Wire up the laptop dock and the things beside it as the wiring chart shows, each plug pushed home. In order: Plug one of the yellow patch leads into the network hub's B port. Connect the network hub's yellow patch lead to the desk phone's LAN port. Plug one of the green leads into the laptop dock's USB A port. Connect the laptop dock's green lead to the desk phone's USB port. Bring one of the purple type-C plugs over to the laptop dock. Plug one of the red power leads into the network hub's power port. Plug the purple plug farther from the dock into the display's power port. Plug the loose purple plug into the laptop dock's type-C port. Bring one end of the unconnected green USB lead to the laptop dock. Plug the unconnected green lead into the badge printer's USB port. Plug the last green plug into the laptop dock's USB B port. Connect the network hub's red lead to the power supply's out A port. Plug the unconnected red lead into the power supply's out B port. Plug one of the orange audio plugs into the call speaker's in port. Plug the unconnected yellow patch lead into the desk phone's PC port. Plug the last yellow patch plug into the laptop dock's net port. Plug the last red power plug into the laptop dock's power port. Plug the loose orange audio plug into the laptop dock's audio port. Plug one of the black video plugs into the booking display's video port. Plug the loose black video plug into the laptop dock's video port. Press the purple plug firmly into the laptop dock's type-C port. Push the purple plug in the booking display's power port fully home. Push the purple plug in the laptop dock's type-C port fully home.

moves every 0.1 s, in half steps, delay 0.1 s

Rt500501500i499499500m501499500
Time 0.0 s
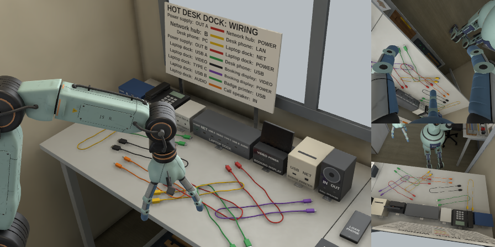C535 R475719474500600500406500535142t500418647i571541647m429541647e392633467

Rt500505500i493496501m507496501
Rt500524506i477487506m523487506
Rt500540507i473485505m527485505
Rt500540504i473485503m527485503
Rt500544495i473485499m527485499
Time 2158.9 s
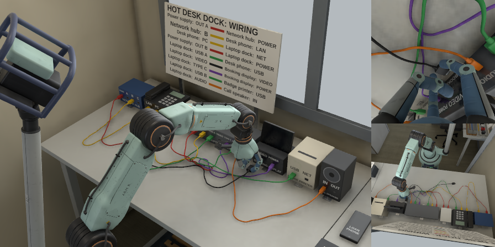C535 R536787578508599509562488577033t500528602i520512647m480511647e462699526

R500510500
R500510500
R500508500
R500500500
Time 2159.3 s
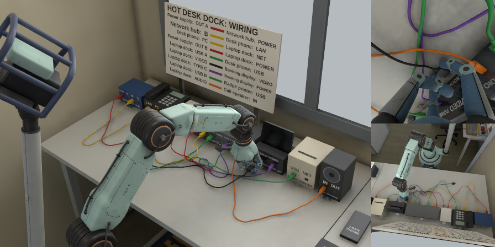C535 R536789578508599509562488577033t500528602i520511646m480511647e463700527

hold
hold
hold
Ri500499501
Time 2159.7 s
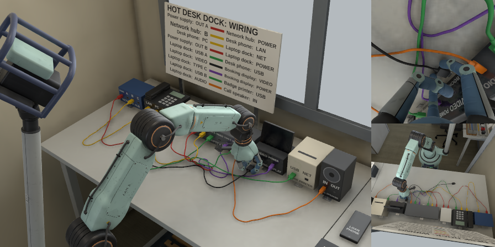C535 R536789578508599509562488577033t500528602i520512647m480511647e463700527

hold
Ri499498501
R500500500i500498500
Ri500499499
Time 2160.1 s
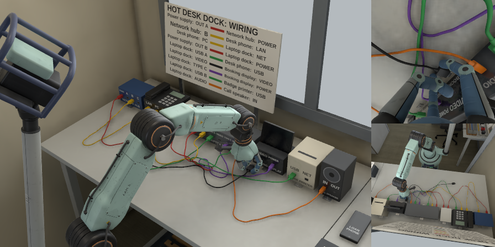C535 R536789578508599509563488577033t500528602i519511647m480511647e463699527

hold
hold
Ri501501500
hold
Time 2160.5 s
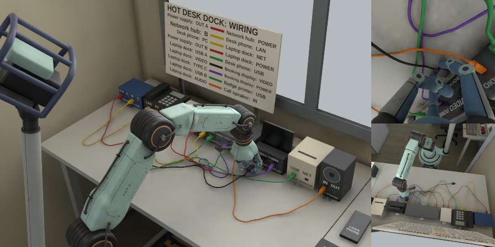C535 R536789578508599509563488577032t500528602i519510646m480511647e463700527

R500498500i500501500
R501496502
hold
R501502502
hold
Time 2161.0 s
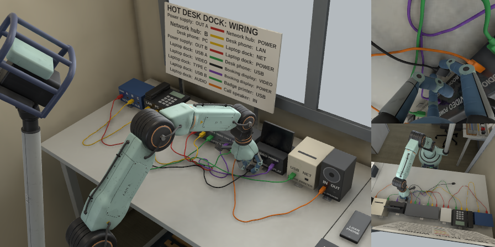C535 R536788578508599509562488577033t500528602i520511646m480511647e463700527

R500502500
hold
hold
hold
hold
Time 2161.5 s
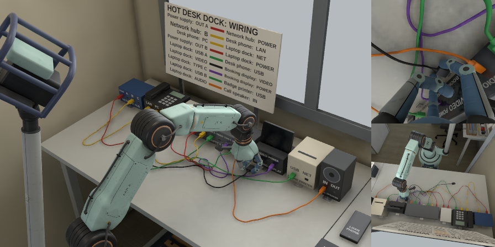C535 R536789578508599509562488577033t500528602i520511646m480511647e463700527

R500498500500496500500
R501496497500494500500
R501498497
R500504500
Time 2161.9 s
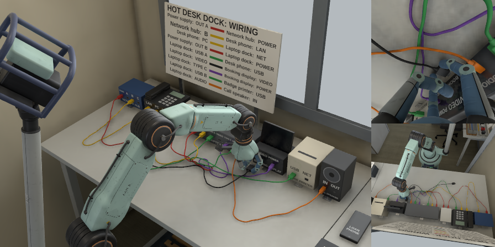C535 R536788578508599509560488579033t500528602i520511646m480511647e463700527

hold
R500502500
hold
hold
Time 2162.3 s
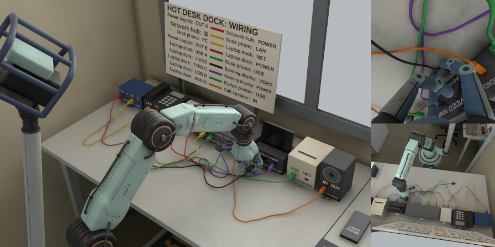C535 R536789578508599509560488579033t500528602i520511646m480511647e463700527

hold
hold
hold
Ri492495500m508495500
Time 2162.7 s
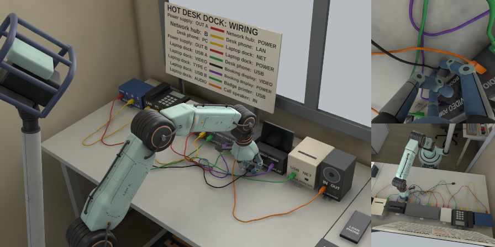C535 R536789578508599509560488579033t500528602i520511646m480511647e463700527

hold
hold
Ri490496499m511495498
Ri486495496m515494495
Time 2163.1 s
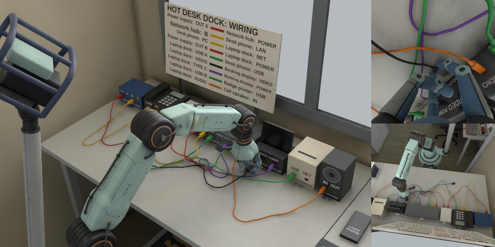C535 R536789578508599509560488579027t500528602i516508648m483508648e463700527

Ri482495494m518493492
Ri479495491m521493489
Ri477495488m523496488
Ri477497488m524499488
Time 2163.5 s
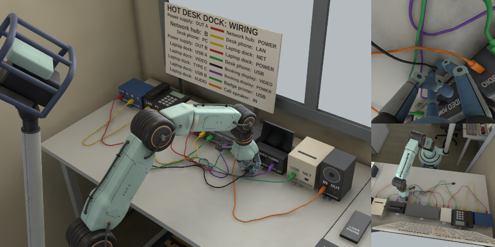C535 R536788578508599509560488579024t500528602i515506649m484505648e463700527

hold
Ri506502502m495502502
hold
hold
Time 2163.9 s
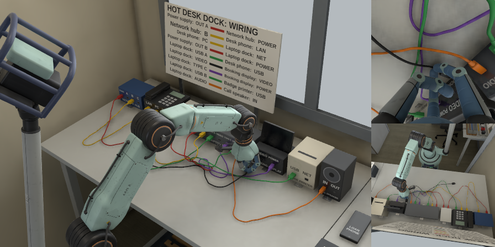C535 R536789578508599509560488579015t500528602i508506645m493505645e463700527

hold
Ri509505501m490505501
Ri511506498m487507500
Ri511505498m486508500
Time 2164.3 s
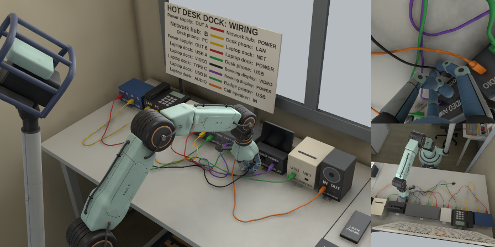C535 R536789578508599509560488579026t500528602i515509647m485509647e463700527

Ri513507499m490506500
Ri510505501
Ri505503502
hold
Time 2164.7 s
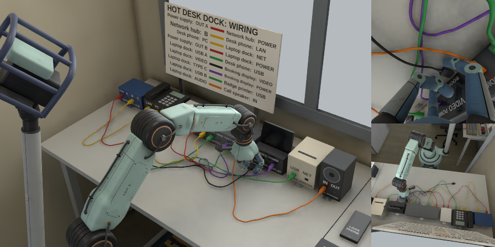C535 R536789578508599509560488579045t500528602i528516645m473515647e463700527

hold
Ri499500500
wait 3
Ri492495500m508496500
hold
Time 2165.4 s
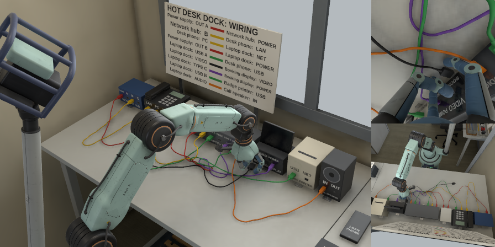C535 R536789578508599509560488579045t500528602i528516647m473516647e463700527

hold
hold
Rm501499500
hold
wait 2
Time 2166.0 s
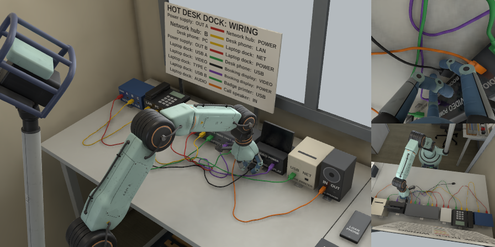C535 R536789578508599509560488579033t500528602i520511647m480512647e463700527

hold
hold
R500486500
R501472502
